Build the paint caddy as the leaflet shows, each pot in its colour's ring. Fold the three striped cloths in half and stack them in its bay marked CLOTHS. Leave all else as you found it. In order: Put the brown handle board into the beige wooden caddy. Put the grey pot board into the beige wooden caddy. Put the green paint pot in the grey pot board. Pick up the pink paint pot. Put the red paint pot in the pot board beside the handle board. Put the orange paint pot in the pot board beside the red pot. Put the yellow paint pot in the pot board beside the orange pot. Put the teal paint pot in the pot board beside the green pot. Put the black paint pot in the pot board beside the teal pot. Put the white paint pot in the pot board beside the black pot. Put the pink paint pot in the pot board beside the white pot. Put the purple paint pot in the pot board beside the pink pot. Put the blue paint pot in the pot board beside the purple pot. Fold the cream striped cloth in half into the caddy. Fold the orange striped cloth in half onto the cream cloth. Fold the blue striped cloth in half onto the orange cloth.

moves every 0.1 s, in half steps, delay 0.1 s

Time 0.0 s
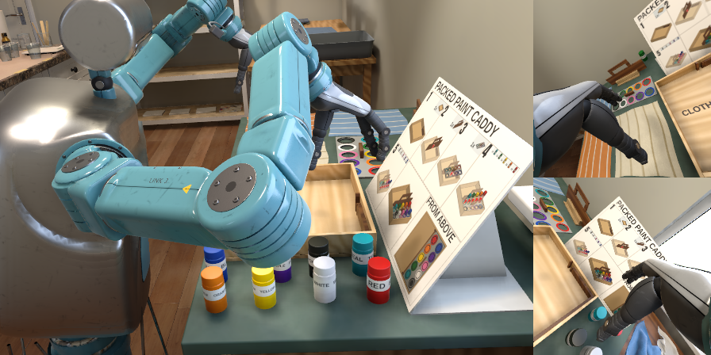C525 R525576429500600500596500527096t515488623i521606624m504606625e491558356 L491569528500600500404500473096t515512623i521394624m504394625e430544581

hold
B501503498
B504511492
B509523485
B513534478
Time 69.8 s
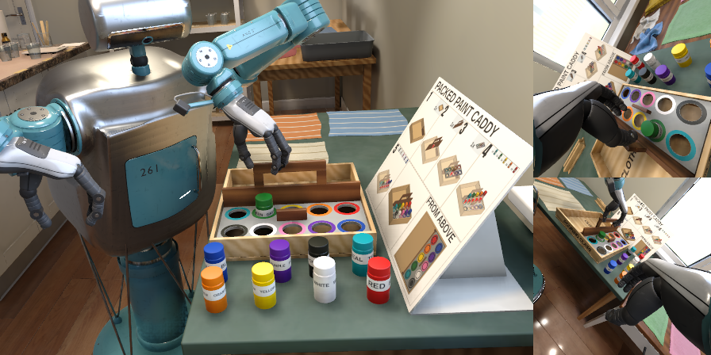C525 R418581403498600507598500519050t515515624i521579625m504579626e337569408 L490590461508599511415501553043t515482624i521424625m504424626e517530519

L508466509500532500500
L513470516500534502500t500501500i500499500m500499500
L526476534498534500500
L537484553498532500500t500502500i500499500m500498500
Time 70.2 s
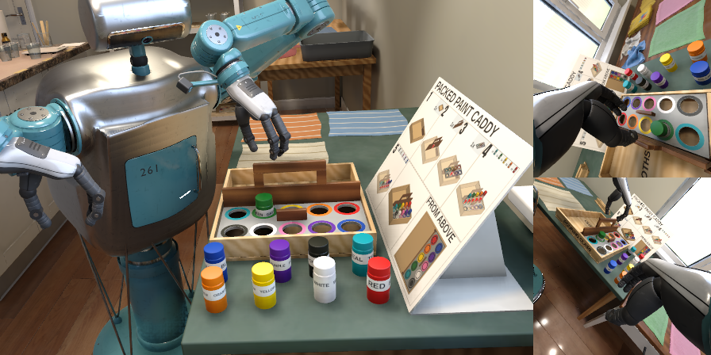C525 R418581403498600507598500519050t515515624i521579625m504579626e337569408 L492583463510599509431501572043t515482624i521424625m504424626e521529528

L546490567496532501500
L549492573496532501500t500502500i500498500m500498500
L551494577496532501500e535550636
L554494578496532501500t500502500i500498500
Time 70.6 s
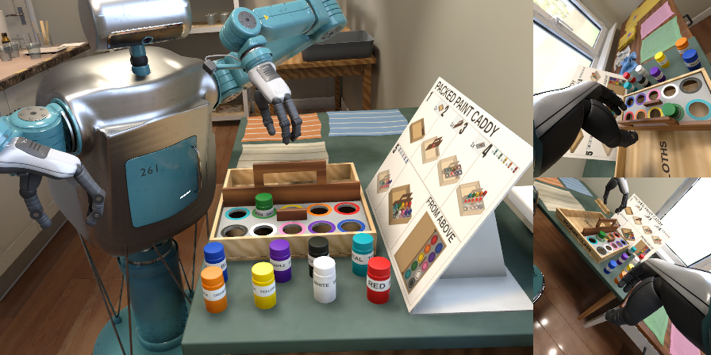C525 R418581403499600507598500519050t515515624i521579625m504579626e337569408 L499580474512599504447503585046t515484624i522423625m504422626e532536551

L557496576496528499500
L561498573496524499500t500502500i500499500m500499500
L564500570496518501500
L568500568494512501500i500499500m500499500
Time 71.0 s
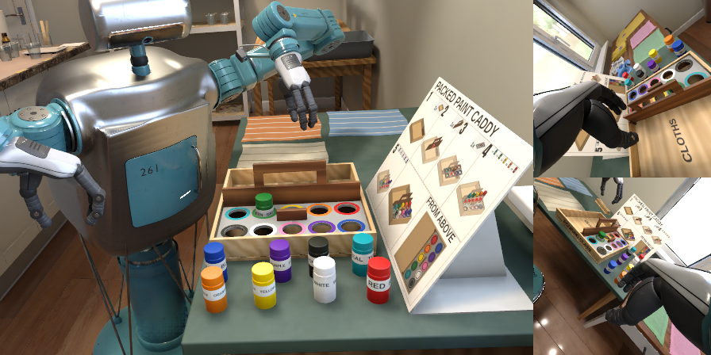C525 R418581403499600507598500519050t515515624i521579625m504579626e337569408 L512579492512599497469507595049t515485624i522421625m504421626e533550579

L572502565494506501500
L574504565496504501500t500501500i500499500m500499500
L575504562496502501500
L575504562496502501500i500499500m500499500
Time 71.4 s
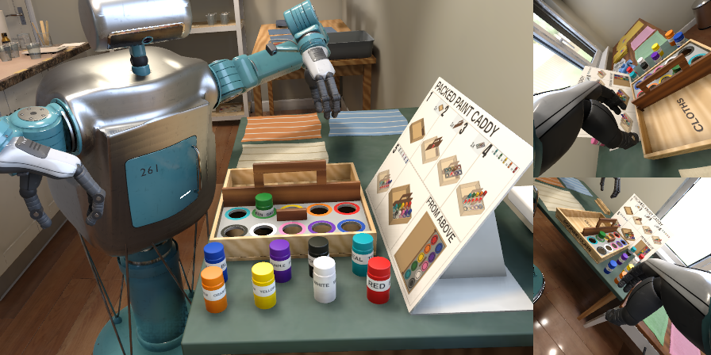C525 R418581403498600507598500519050t515515624i521579625m504579626e337569408 L527579506511599491475511596051t515486624i522420625m504420626e526563599

L575506561496504501500
L574508557496504501500t501501500i499498500m500499500
L577510546496502501500
L579512536496502501500i500499500
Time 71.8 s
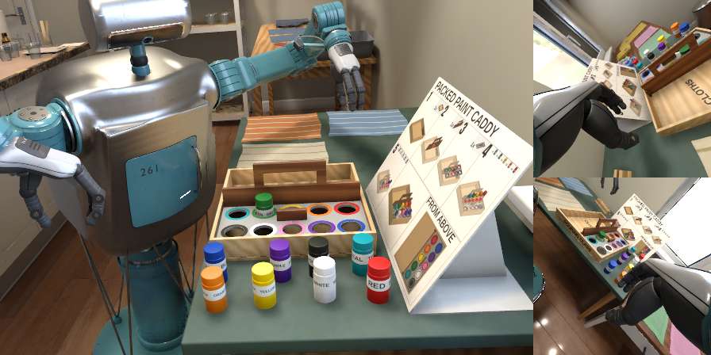C525 R418581403498600507598500519050t515515624i521579625m504579626e337569408 L543580519510599488478514596053t515487624i521419625m504419626e518570609

L579514523496502501500t500501500
L581518513
L583522498498500498500
L585524488498500498500
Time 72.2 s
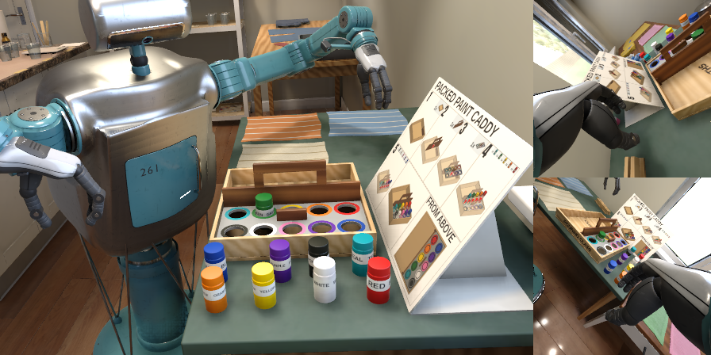C525 R418581403498600507598500519050t515515624i521579625m504579626e337569408 L560583525508598485479517596054t515488624i521418625m504419626e517570610

L588526479498500498500
L587528475
L586528471498500498500e536482449
Re500500500 L586528469e539480445
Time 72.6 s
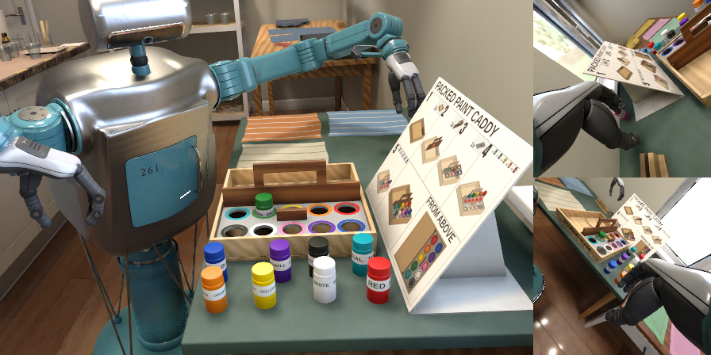C525 R418581403498600507598500519050t515515624i521579625m504579626e337569408 L579589521509598483479519596054t515488624i521418625m504419626e525568601

L582526466498498498500
L574526457
L560526443
L546524434
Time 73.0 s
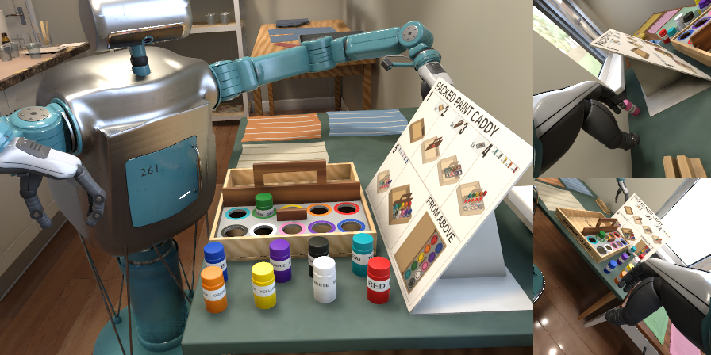C525 R418581403498600507598500519050t515515624i521579625m504579626e337569408 L594594515509598482479520596054t515488624i521418625m504419626e533565587

L536524421500500498500
L527524416
L519520422e513498421
L515518431
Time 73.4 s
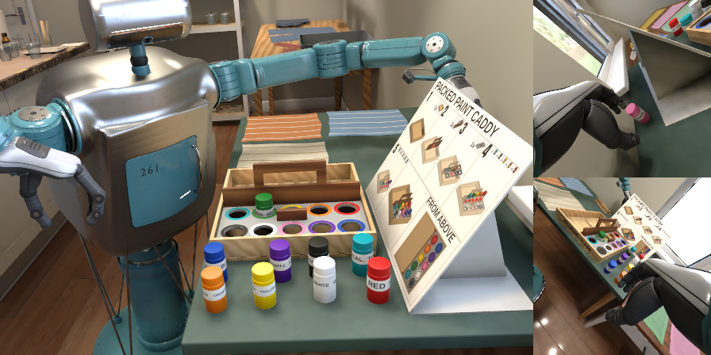C525 R418581403498600507598500519050t515515624i521579625m504579626e337569408 L604600498509598481479520596054t515488624i521418625m504419626e539565569

L513514443
L511516456
L507514468
L505512479
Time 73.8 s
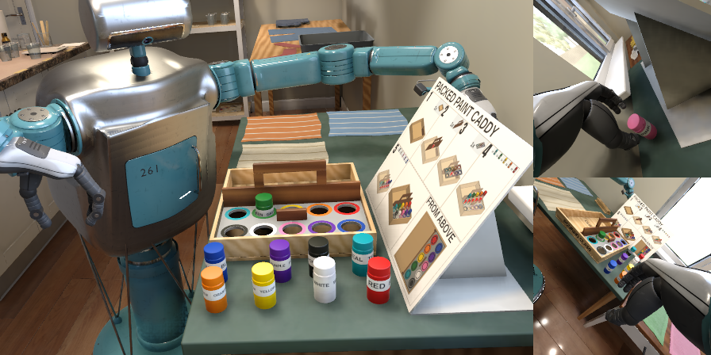C525 R418581403498600507598500519050t515515624i521579625m504579626e337569408 L607604486509598481479520596054t515488624i521418625m504419626e540566554

L502506489
hold
L500500500
hold
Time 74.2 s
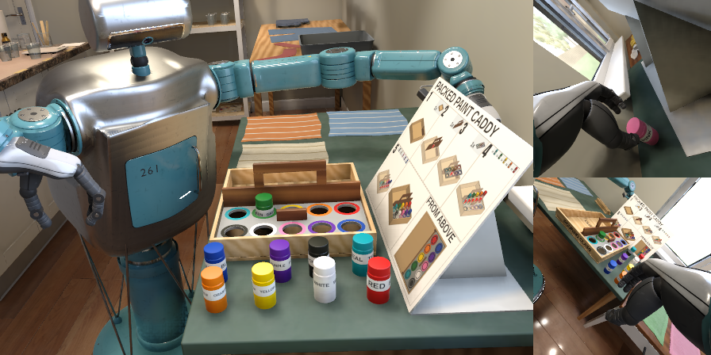C525 R418581403498600507598500519050t515515624i521579625m504579626e337569408 L608605483510598481479520596054t515488624i521418625m504419626e540567551

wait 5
L500502500
L502506500t500499500i500501500m500501500
L502512500
L500518500t500498500i500502500m500502500
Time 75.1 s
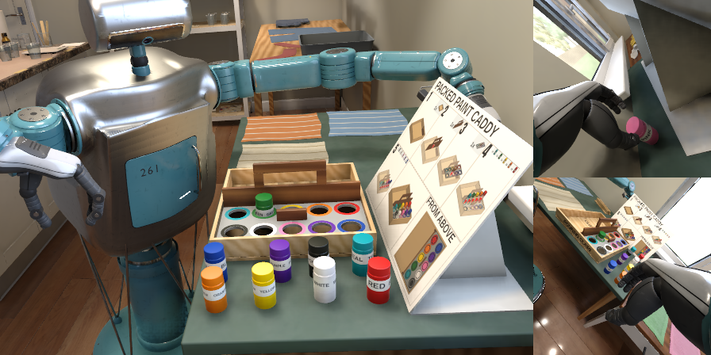C525 R418581403498600507598500519050t515515624i521579625m504579626e337569408 L608606483510598481479520596054t515488624i521419625m504419626e540567550

L498524500t500495500i500503500m500502499
L500526500t500498500i500502500m500502500
L500522500498500500500t500496500i500503500m500502500
L500520500t499500500i500501500m500501500
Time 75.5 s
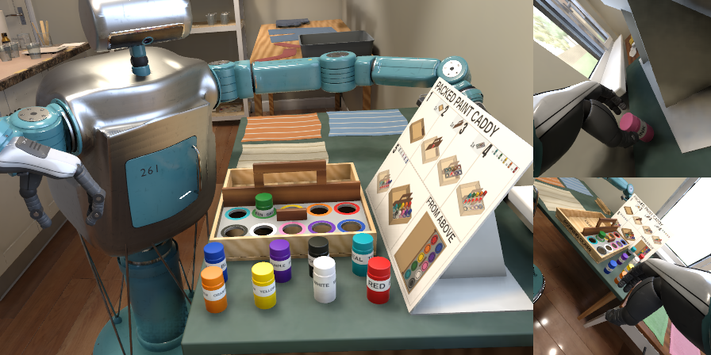C525 R418581403498600507598500519050t515515624i521579625m504579626e337569408 L608611483510598481479520596048t515485624i521421625m504421625e540569551

L500514500
L500510498t500501500
hold
hold
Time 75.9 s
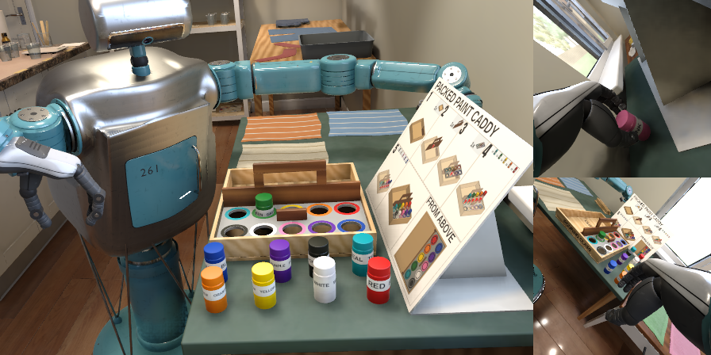C525 R418581403498600507598500519050t515515624i521579625m504579626e337569408 L608614482509598480479521595047t515484624i521422625m504422625e540571551

Lt500497500i500503500m500503500
Lt500495500i500505500m500505500
Li500505500
Lt500496500i500505500m500505500
Lt500496500i500505500m500505500
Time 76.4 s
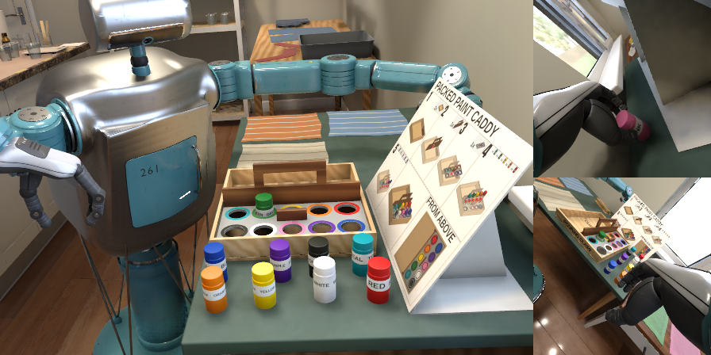C525 R418581403498600507598500519050t515515624i521579625m504579626e337569408 L608614482509598481479521595039t515481624i521426625m504426625e540571551

Lt500496500i500505500m500505500
Lt500496500i500505500m500505500
Lt500501500i500501500m500502500
Lt500494499i500504499
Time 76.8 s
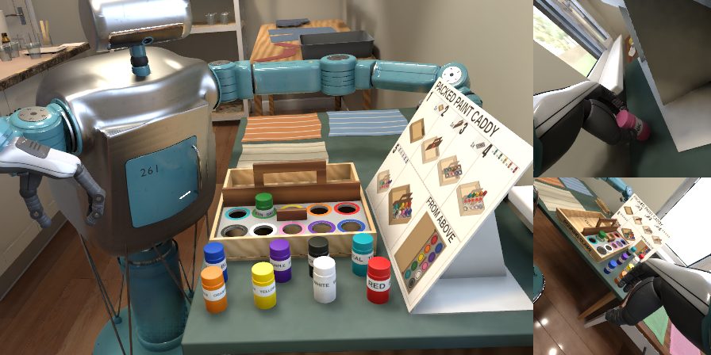C525 R418581403498600507598500519050t515515624i521579625m504579626e337569408 L608614482509598480479521595032t515479625i521431626m504431626e540571551

Lt501488498i499507498m500502499
Lt501482496i499510497m500504498
Lt501484496
Lt501483496i500511497m500506498
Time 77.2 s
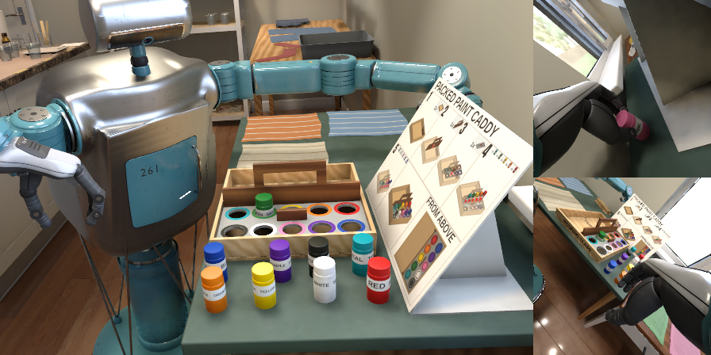C525 R418581403498600507598500519050t515515624i521579625m504579626e337569408 L608614482509598481479521595030t515477624i521432625m504432625e540571551

hold
Lt501484496
hold
hold
L501490504
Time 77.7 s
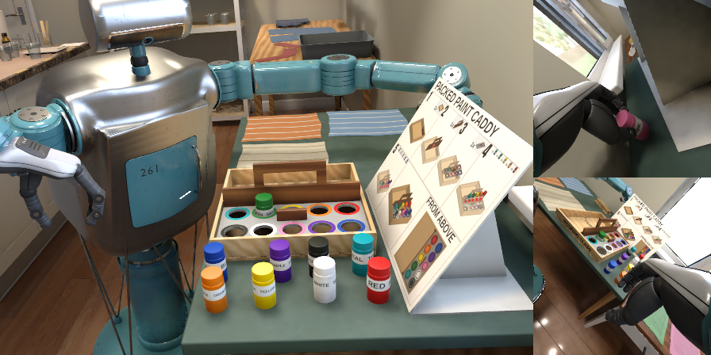C525 R418581403498600507598500519050t515515624i521579625m504579626e337569408 L608614482509598481479521595029t515477624i522432625m504432625e540571551

L501478506
L500466510
L497458517
L492458538
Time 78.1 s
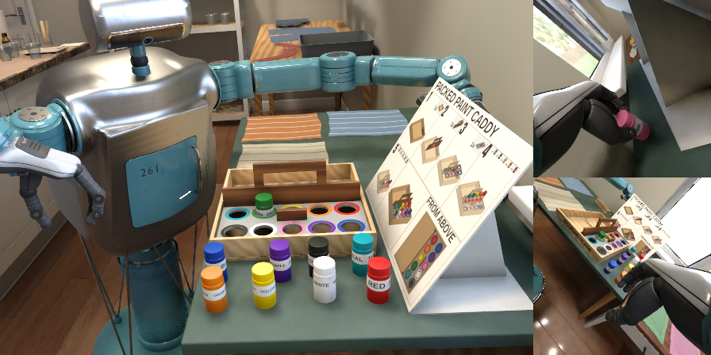C525 R418581403498600507598500519050t515515624i521579625m504579626e337569408 L608609484509598481479521595029t515477624i522432625m504432625e540569552

L486466559e496476576
L482472574
L479476581500500500500
L477478581
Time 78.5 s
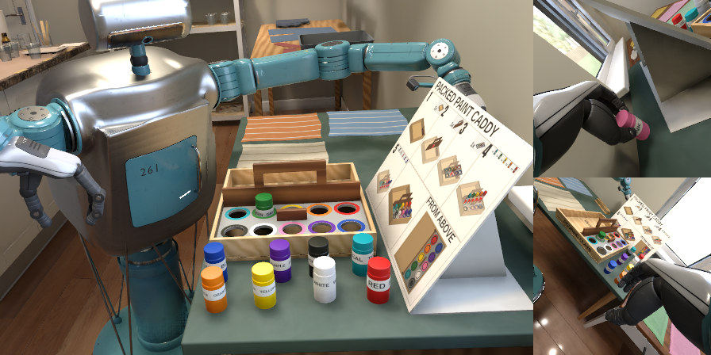C525 R418581403498600507598500519050t515515624i521579625m504579626e337569408 L605602495510598481479521595029t515477624i522432625m504432625e539565566

L473476580
L465472573
L458470564
L446466554500502500500
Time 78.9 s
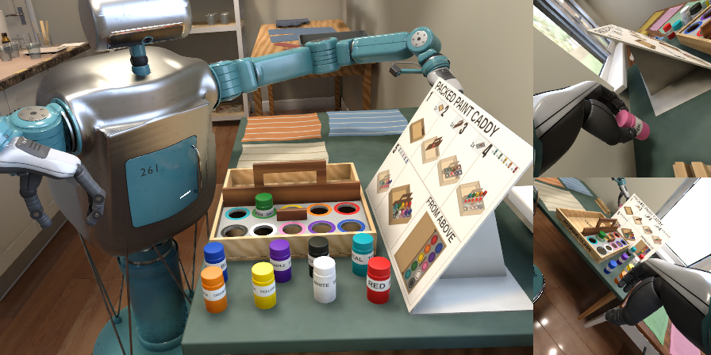C525 R418581403498600507598500519050t515515624i521579625m504579626e337569408 L599597511510598481479521595029t515477624i522432625m504432625e534565584

L439464547500504500500
L434462541
L431462536500504502500
L428464528
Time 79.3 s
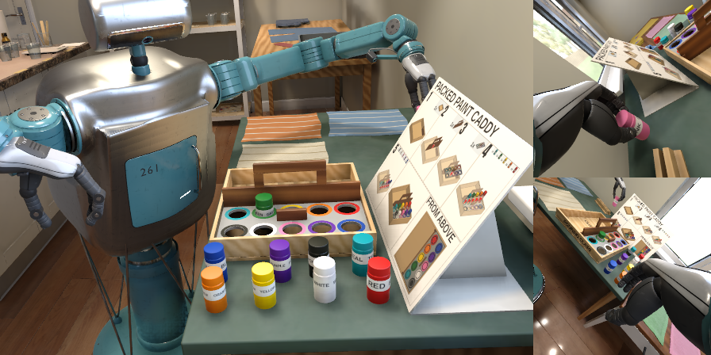C525 R418581403498600507598500519050t515515624i521579625m504579626e337569408 L585589523510598480480521596029t515477624i522432625m504432625e527567598

L424466521500504502500
L422470509
L421472499500504500500
L419476491
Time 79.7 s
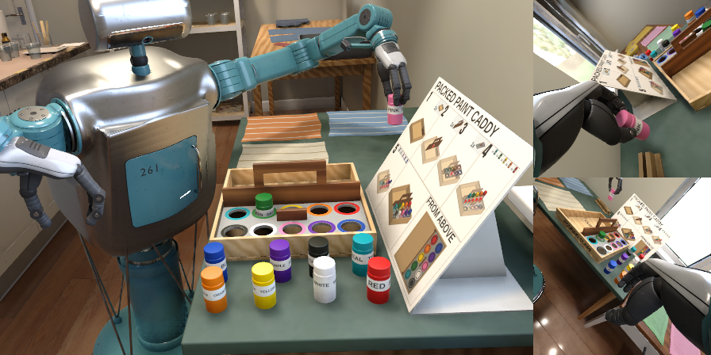C525 R418581403498600507598500519050t515515624i521579625m504579626e337569408 L570583526509598480482521596029t515477624i522432625m504432625e520569607

L421478489500504502500
L433482489
L446486491e497506505
L460490492e500506502
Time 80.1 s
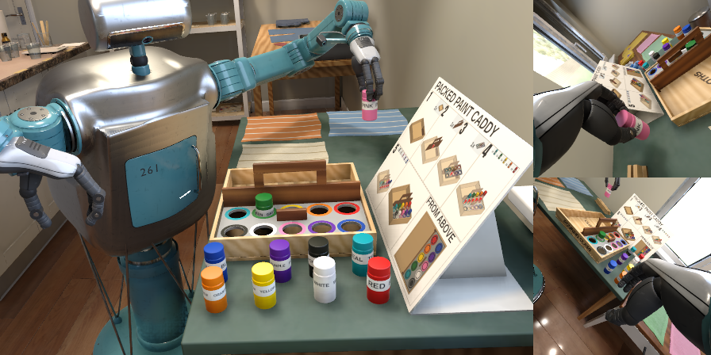C525 R418581403498600507598500519050t515515624i521579625m504579626e337569408 L553578524509598480484521597029t515477624i522432625m504432625e517570610

L475492494500502500500e502502502
L488494498e502500502
hold
L500502500500500502500
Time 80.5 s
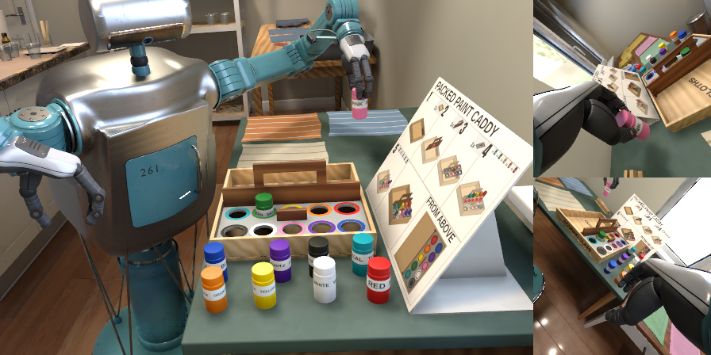C525 R418581403498600507598500519050t515515624i521579625m504579626e337569408 L548576523509598480485521597029t515477624i522432625m504432625e516571611

hold
hold
B499494506
B498484518
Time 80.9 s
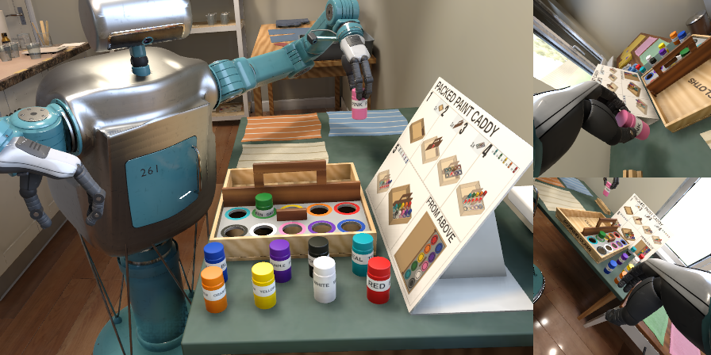C525 R418581403498600507598500519050t515515624i521579625m504579626e337569408 L548576523508598481485521597029t515477624i522432625m504432625e516571611

B497472531
B496462542
B495453551
B494445559
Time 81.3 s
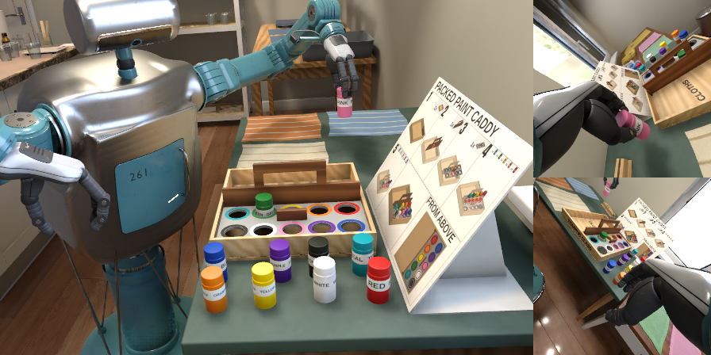C525 R421581398498600507596500527050t515515624i521579625m504579626e340569395 L540576529510598481477521595029t515477624i522432625m504432625e501571613

B494440565
B495437569
B495436570
B495437569
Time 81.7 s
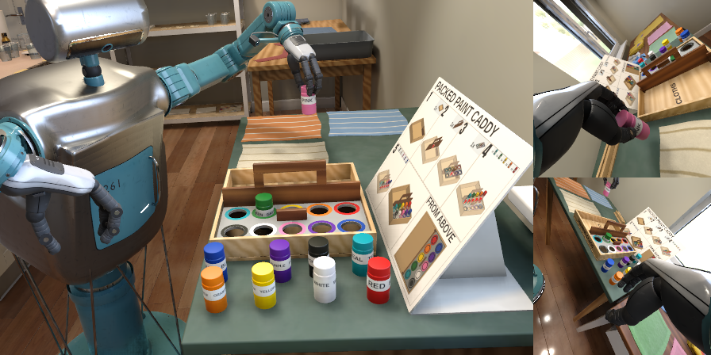C525 R429581386496600506588500548050t515515624i521579625m504579626e349569369 L516576540514598484456521587029t515477624i522432625m504432625e464571614

B495440566
B495445561
L502500500 B496451553
B496460543
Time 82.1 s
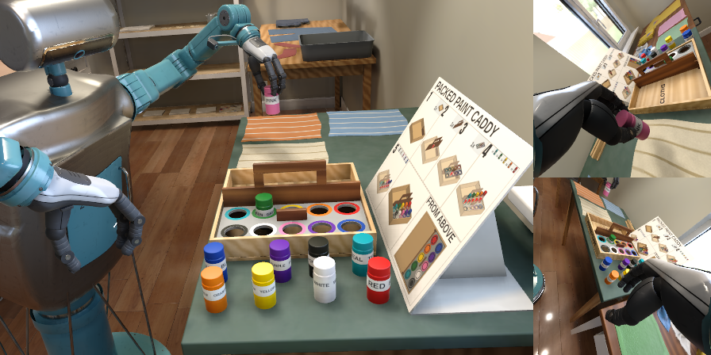C525 R439581377495600506577500564050t515515624i521579625m504579626e364569344 L494576545517598487440521577029t515477624i522432625m504432625e427571607

B497470533
B498481521
B499493509
hold
